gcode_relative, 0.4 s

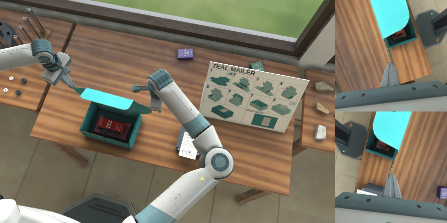R 648 -190 193, 0 12 -99, 98 18 2, 0. L 645 196 192, 0 -12 -99, -99 16 -2, 0. Base. Camera 198 -385 1368, 35 11 -93, 29 -96 0

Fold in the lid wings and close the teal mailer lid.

T1 G91 G1 X-10.6 Y2.5 Z-0.2 A0.0 B0.0 C0.0 S0.2
T2 G91 G1 X-10.3 Y-2.5 Z-0.2
